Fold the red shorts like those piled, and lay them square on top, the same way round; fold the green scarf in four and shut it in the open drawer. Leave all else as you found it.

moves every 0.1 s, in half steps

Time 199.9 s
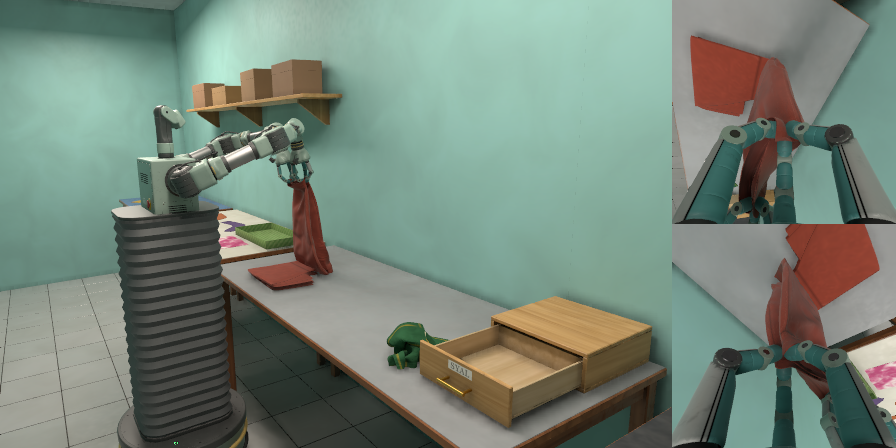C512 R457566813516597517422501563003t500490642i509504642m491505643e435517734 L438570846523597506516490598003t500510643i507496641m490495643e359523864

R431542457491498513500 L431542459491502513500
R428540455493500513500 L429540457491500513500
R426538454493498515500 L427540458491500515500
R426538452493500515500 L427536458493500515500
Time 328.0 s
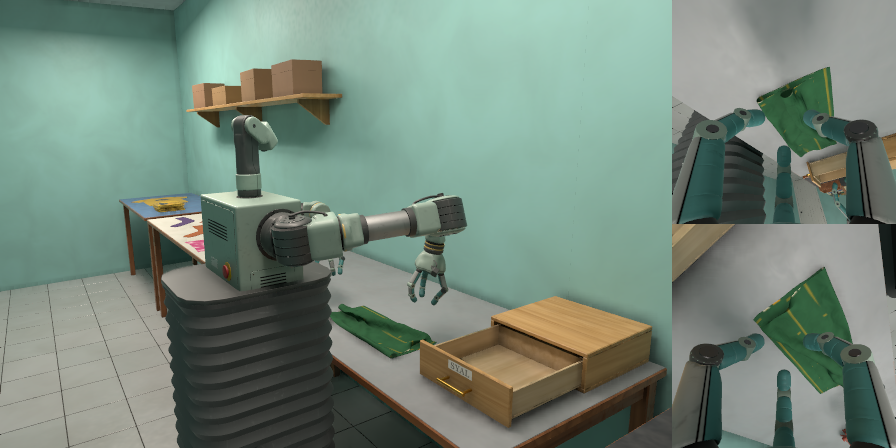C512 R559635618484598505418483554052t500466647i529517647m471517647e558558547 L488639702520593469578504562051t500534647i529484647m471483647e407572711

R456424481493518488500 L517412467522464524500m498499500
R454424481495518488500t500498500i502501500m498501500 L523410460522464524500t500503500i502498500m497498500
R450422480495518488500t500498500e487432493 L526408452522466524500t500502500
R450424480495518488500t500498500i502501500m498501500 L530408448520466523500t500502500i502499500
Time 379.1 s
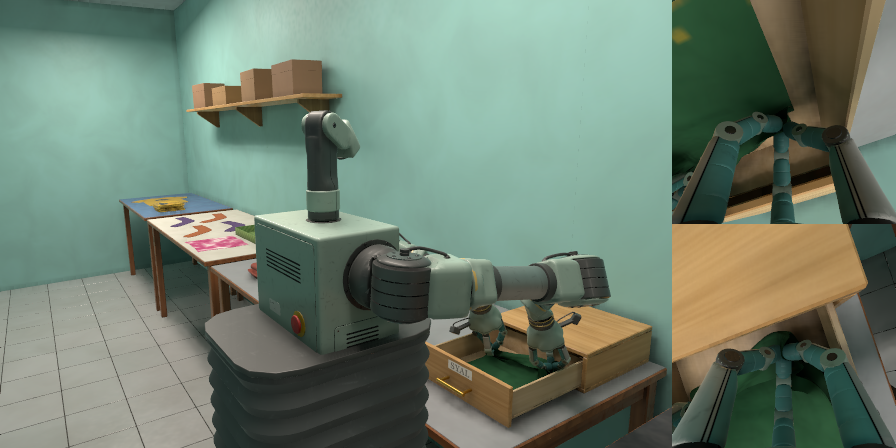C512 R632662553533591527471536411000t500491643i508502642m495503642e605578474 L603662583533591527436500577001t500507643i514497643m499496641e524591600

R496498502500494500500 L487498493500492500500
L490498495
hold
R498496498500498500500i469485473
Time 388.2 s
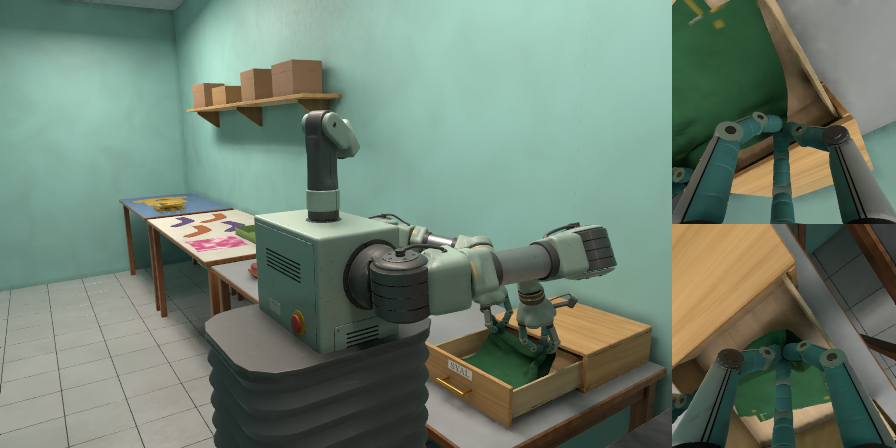C512 R624647546530594514446529421000t500491643i508502642m494502642e605564473 L607647584530595513459500591001t500507643i514497643m499496641e524581603

R508516503502500494500
hold
hold
hold
hold
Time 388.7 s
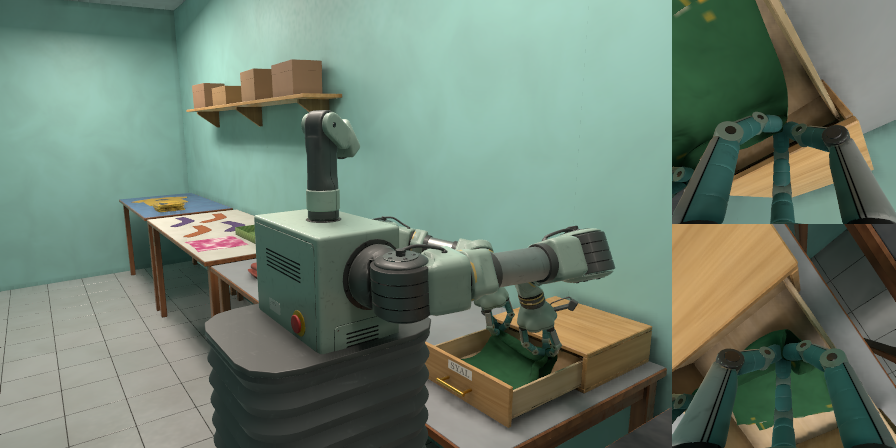C512 R625649547532594514447530421000t500491643i508502642m494502642e605565473 L608649584532594514459501591001t500507643i514497643m499496641e524583602

R502498500500498500500 L498502500502498500500
R504498502502496500500 L498506500502496498500
R508498505502492498500 L500512500502492498500
R513498509502488498500 L500516500502488496500
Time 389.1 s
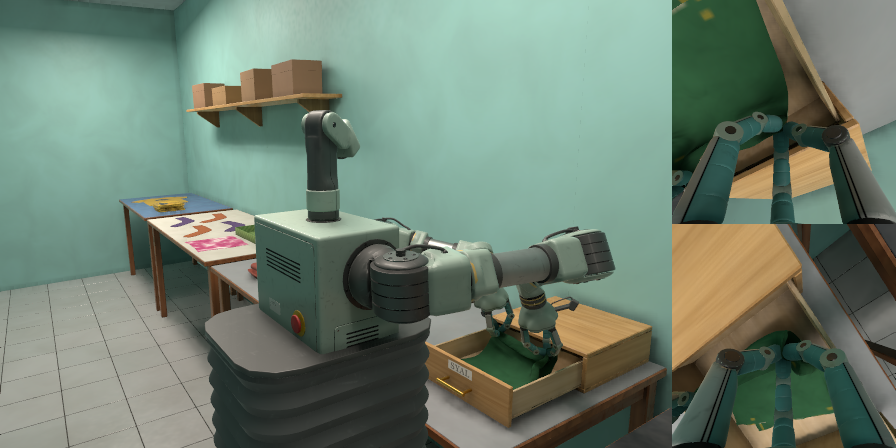C512 R626649548532594516449531420000t500491643i508502642m494502642e605566473 L608650585532594515456500590001t500507643i514497643m499496641e524583602

R517500511502486496500 L500520500502486496500
R517500511502486496500 L500522502504486496500
R515500509502488496500 L500520502504488498500
R511498507502490498500 L498514502502490498500
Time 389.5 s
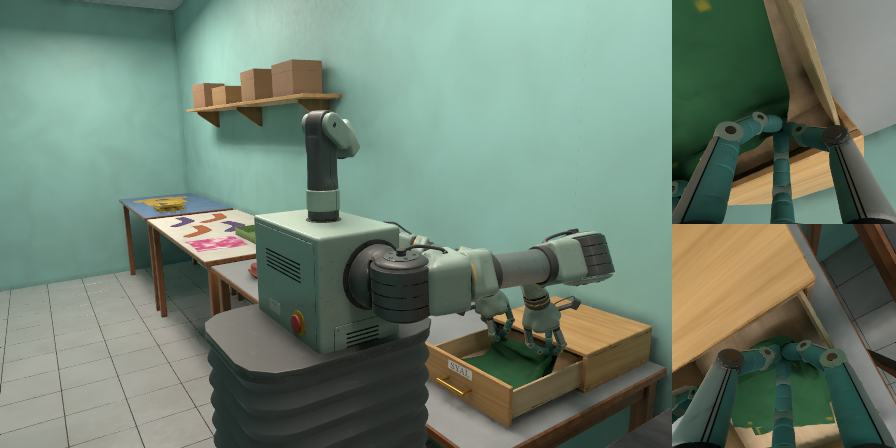C512 R628650549532593518455532416000t500491643i508502642m495502642e605567473 L608654585532593519450500587001t500507643i514497643m499496641e525586601

L498508500
R502496502
hold
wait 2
R498502500
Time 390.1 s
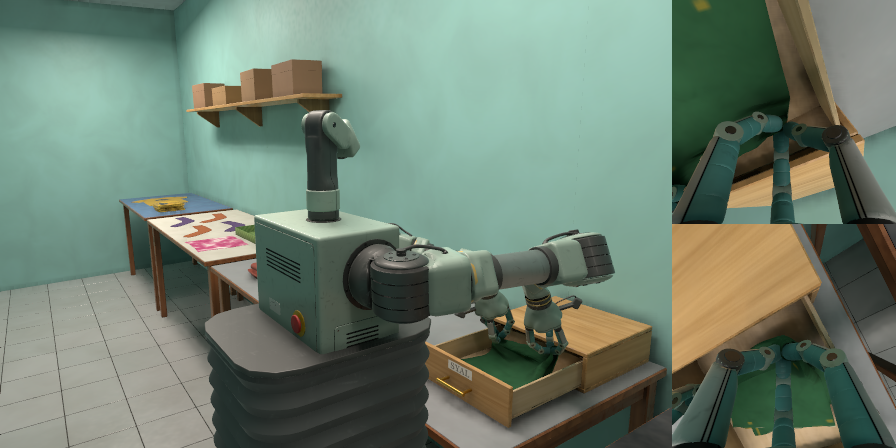C512 R629649550532593520457532416000t500491643i508502642m495502642e605567473 L608655585532593519448500586001t500507643i514497643m499496641e525587601

R498506500 L498498498
R498514502 L500500500
R498518504 L500502500
R498522506 L500502500
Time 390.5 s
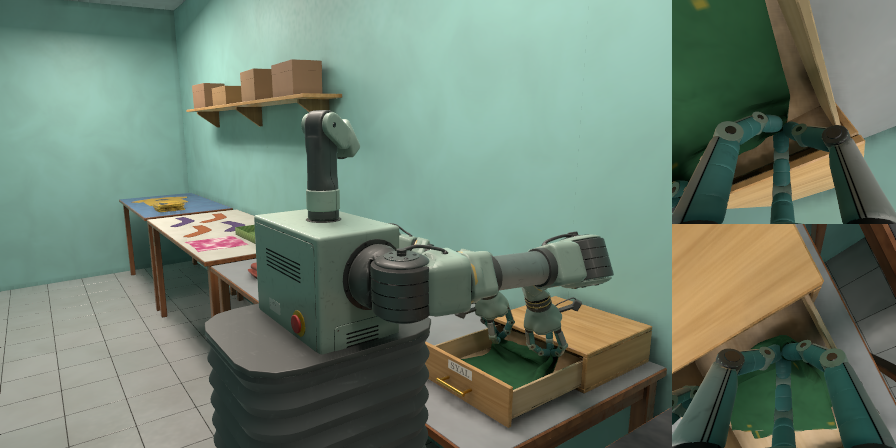C512 R629651551532593520457532416000t500491643i508502642m495502642e605568474 L608655585532593519448500586001t500507643i514497643m499496641e525587600

R496524506 L500502498500498500500
R496520506500498498500
R496516504 L500500498
hold
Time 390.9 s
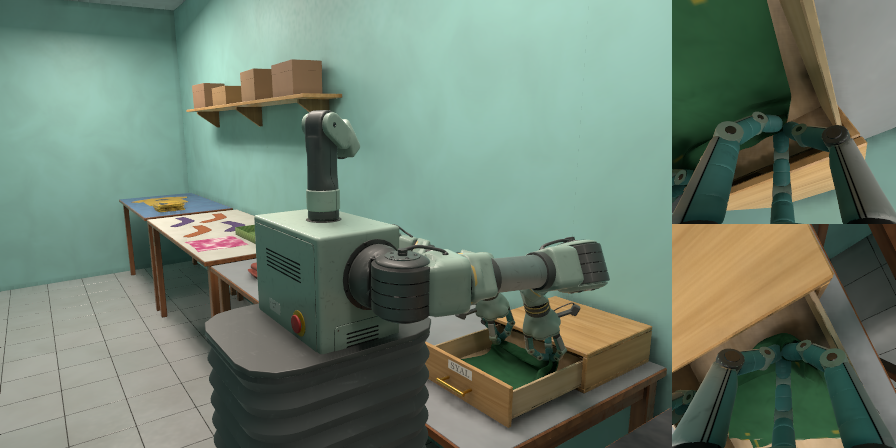C512 R629655552532593520458532416000t500491643i508502642m495502642e604571476 L609656585532593520448500585001t500507643i514497643m499496641e525588600

hold
hold
R498498498
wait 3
Rt500521486i473487477m525487478 Lt500480486i469512478m521516478
Rt500506495i488496492m510495492 Lt500495496i483504492m506507493
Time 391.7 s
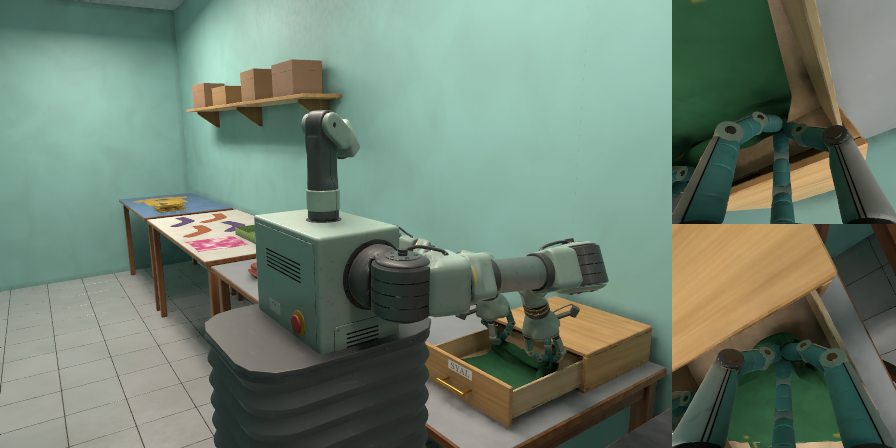C512 R629656552532593520458533415000t500491643i508502642m494502642e604572476 L609656585532593520448500585002t500507643i515497643m499496641e525588600

Rt500489502i507507502m490507503 Lt500513502i502493501m485495503
Rt500482504i515511505m482511505 Lt500520504i509489503m477491505
Rt500481504i517513505m480513505 Lt500521504i511487504m476488506
Rt500489502i512508503m487508503 Lt500512503
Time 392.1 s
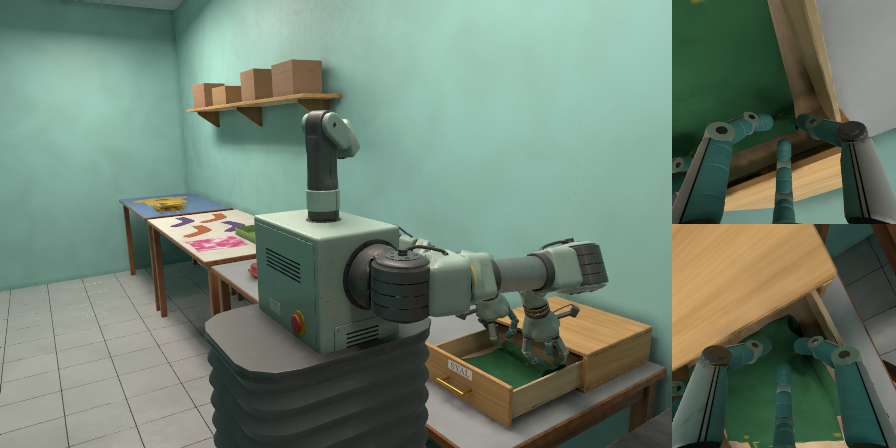C512 R629656552532593520458533415035t500473646i522512646m478512646e604572476 L609656585532593520448500585036t500527646i522487646m478487646e525588600

Ri505503501m495503501 Lt500503500i504497501m494497501
R498496498t500501500 Lt500499500i501500500m501500500
Ri499500500 L496496498i500501500m502501500
R498494498 L496494498
R496494498
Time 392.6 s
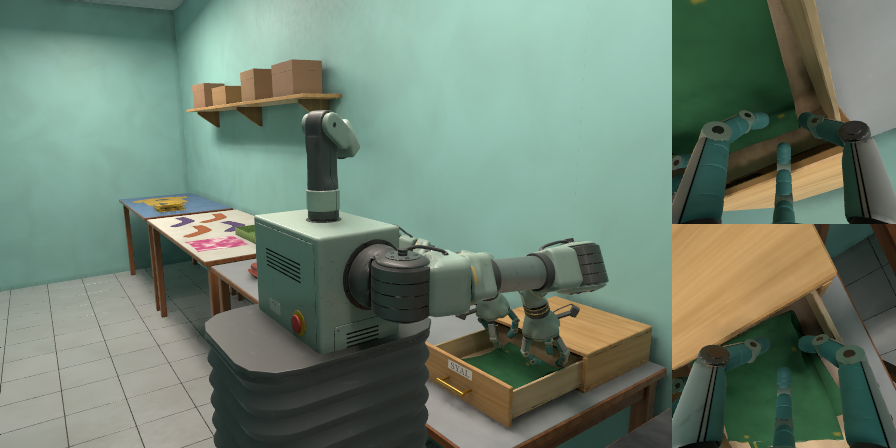C512 R629656552532593520458533415039t500473647i524514647m476514647e604572476 L609656585532593520448500585040t500528646i524486647m476486647e525588600

R496494498 L498492496
R496494498
R496494498 L498492496
R498492498
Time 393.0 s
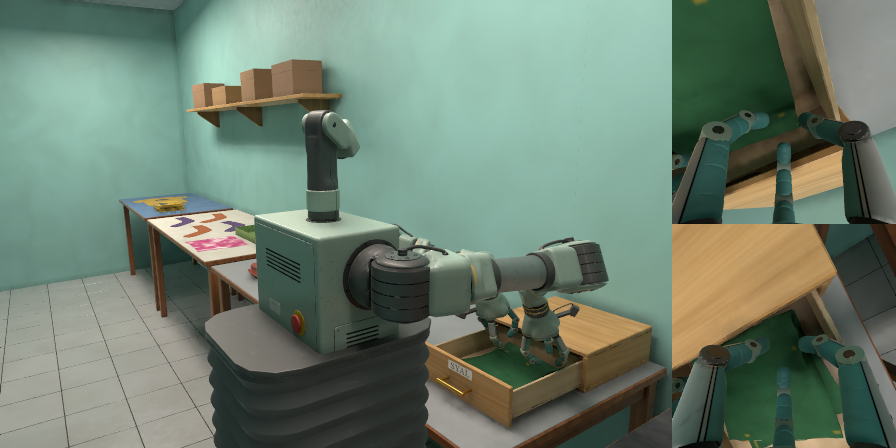C512 R629655552532593520458533415039t500473647i524514647m476514647e604571476 L609655585532593520448500585039t500527646i524486647m476486647e525587600

L496492496
R498492498
R496494498
hold
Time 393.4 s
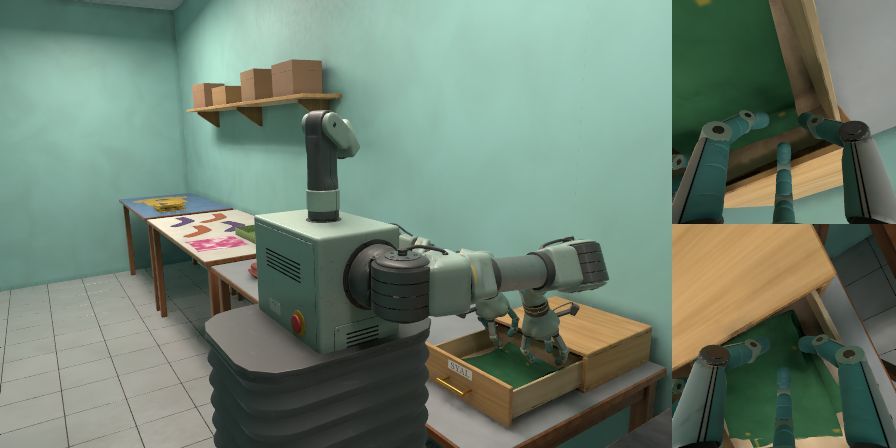C512 R629655552532593520458533415039t500473647i524514647m476514647e604571476 L608655585532593520448500585039t500527646i524486647m476486647e525587600

hold
hold
R496478496500502502500t500499500 L496480498500502502500
R492458495498502502500i501500500 L494462496t500501500m499500500
R487432493498502504500 L490436495498502504500
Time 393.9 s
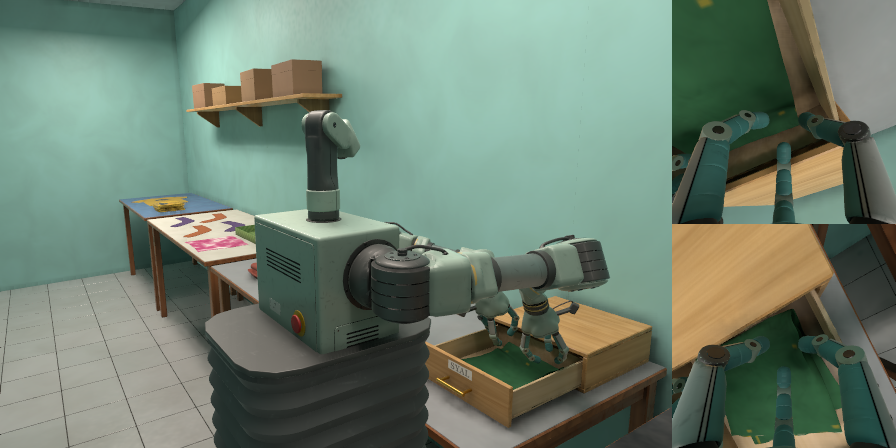C512 R629654552532593519457532415039t500473647i524514647m476514647e605569475 L608654585532593520448500585039t500527646i524486647m476486647e525586600

R483418491496500504500t500499500m499500500 L483420491i501500500
R477422488497502508500 L475416488496500504500
R473434486497506510500t500499500i501501500m499501500 L467420486
R469452484497512512500 L455428487
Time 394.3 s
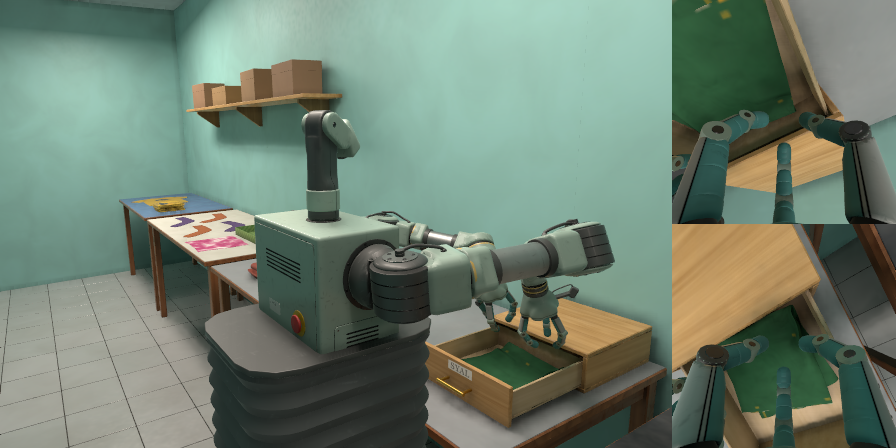C512 R626641550529594518455529416041t500471647i525514647m475514647e605561473 L605641583530594518448500586041t500528647i525486647m475486647e524578603

R467464485497518514500t500499500m499501500 L441434488
R463472483497522514500 L423440494500500502500
R461476483497522516500t500499500i501500500 L411444493
R456480481497522516500 L401452494e445464544
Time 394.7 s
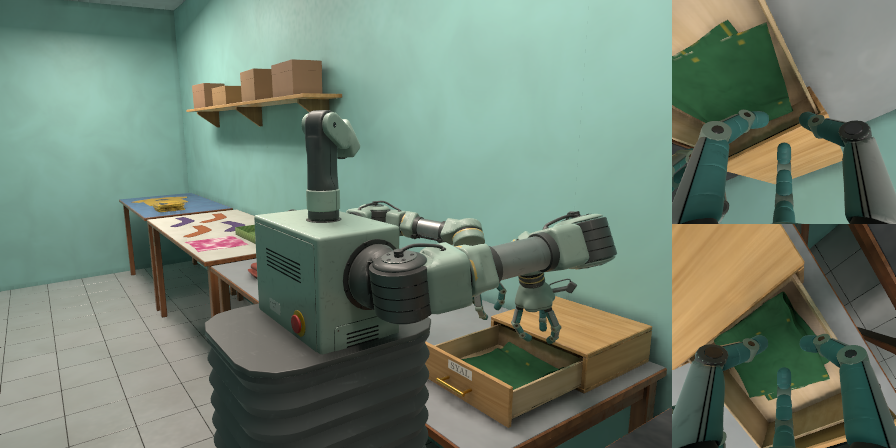C512 R620637548523596514445525420043t500470647i525515647m474515647e605558472 L595632582529594518448500586041t500528647i525486647m475486647e518572609

R456484479497522516500 L399458490e439466543
R454488479495522516500 L399470486
R454492479495522516500t500499500m499500500 L402478481
R454496479495522514500 L406490477
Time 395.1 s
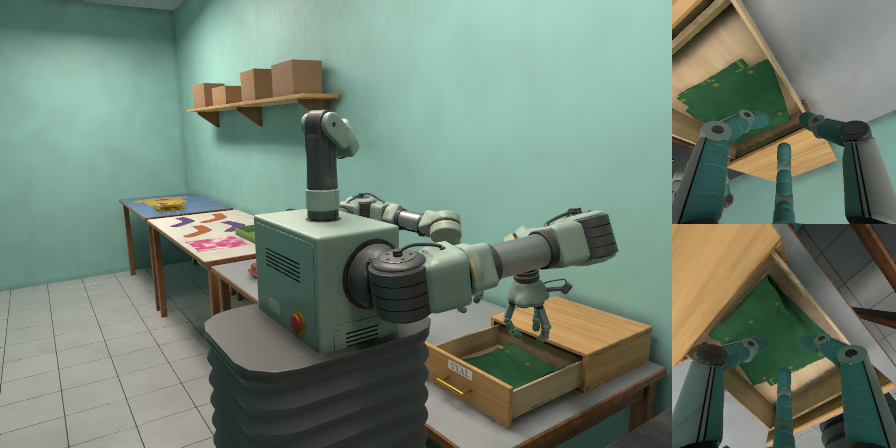C512 R614635545516598509434518427044t500470647i526515647m474515647e605557472 L580627581529594518448500586041t500528647i525486647m475486647e509567615

R456498479495522514500i501501500 L408494475
R454502477495520512500 L410496473
R454502477495520512500 L409496469
R452504478495520512500 L409496467
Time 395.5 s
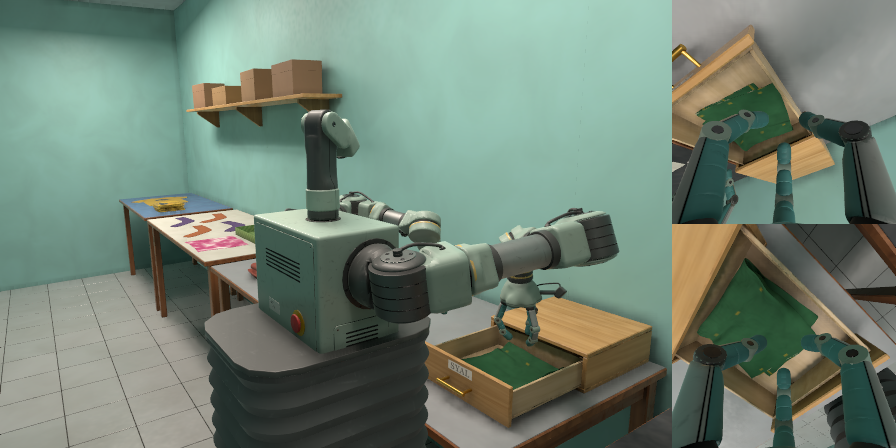C512 R607635542510599506425511435045t500469647i527515647m474515647e605557471 L566626577529594518448500586041t500528647i525486647m475486647e503566619

R452506478495520512500t500499500m499501500 L407498463
R452510478493520513500 L407498461
R454512477493520513500 L409498459
R458512479495518510500 L421498462e492496503
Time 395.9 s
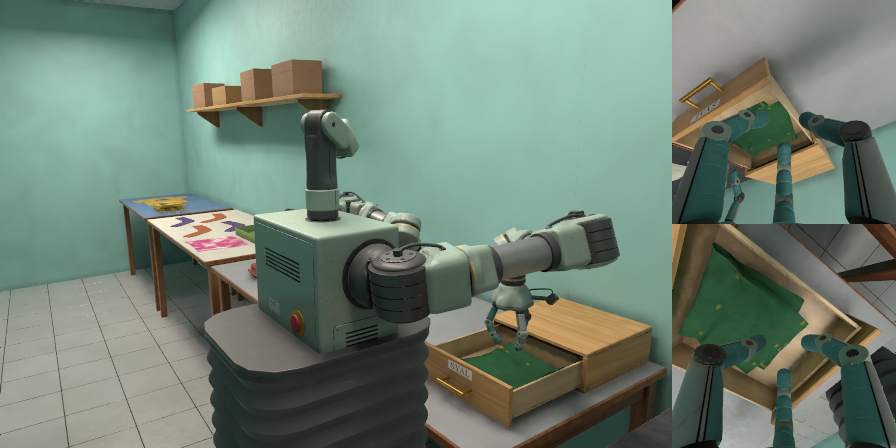C512 R599637539504600502418504443047t500468647i527516647m473516647e606558471 L552626571529594518448500586041t500528647i525486647m475486647e499567620

R467510483497514508500e500508502 L437498469
R477506488498510506500 L460498479
L479496488
hold
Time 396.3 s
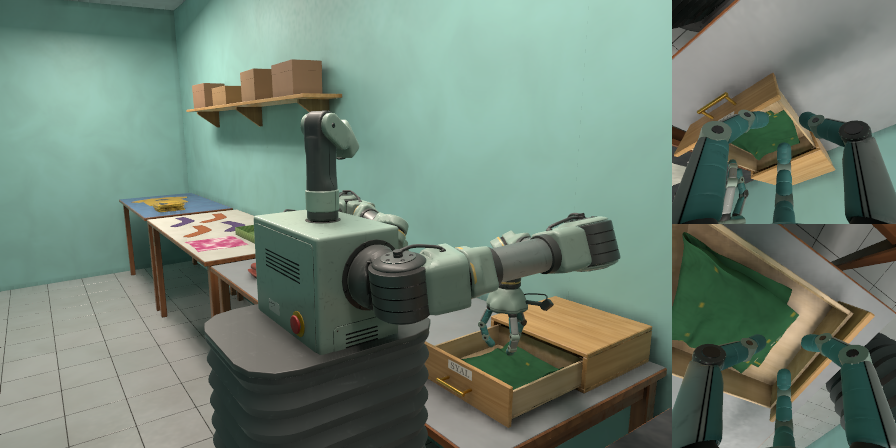C512 R595638537500600500414500448047t500468647i527516647m473516647e606559470 L545626568529594518448500586041t500528647i525486647m475486647e499565620

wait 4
L498498496
hold
L500498496
L500498496
hold
hold
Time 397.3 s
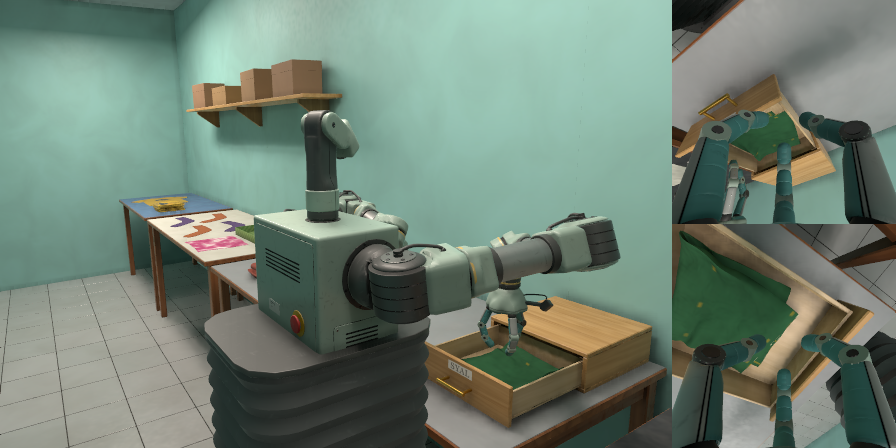C512 R595639537500600500414500448047t500468647i527516647m473516647e606559470 L544626567529594518448500586041t500528647i525486647m475486647e499565620

hold
R500512494502500498500
R499528492504500496500
R499550486505498492500
R497564484507498487500
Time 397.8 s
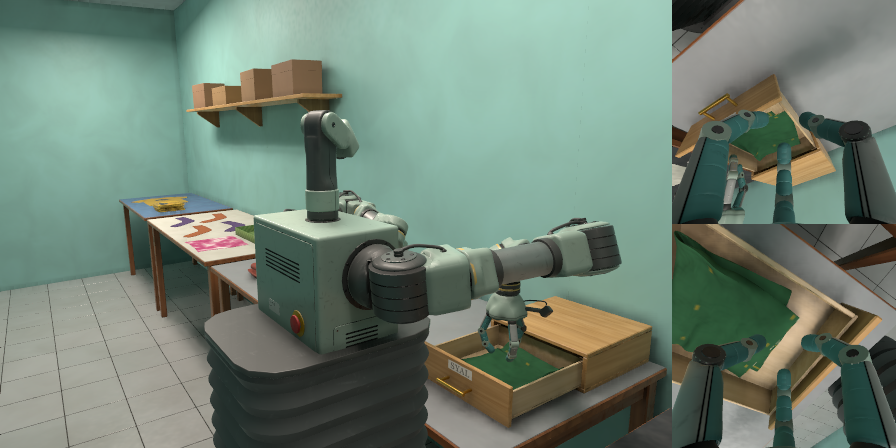C512 R595643536502600502414503448047t500468647i527516647m473516647e606561469 L544626567529594518448500586041t500528647i525486647m475486647e499565620

R497570484509498485500
R497572486509500485500
R497568488509500487500
R495564490507500489500
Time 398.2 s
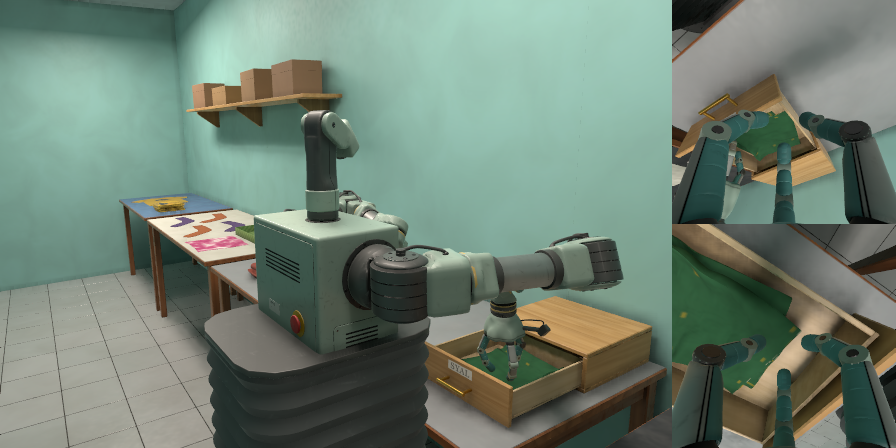C512 R595655534509599506415511448047t500468647i527516647m473516647e607568468 L544626567529594518448500586041t500528647i525486647m475486647e499565620

R497558492
R498554494
R498546496
R498538496
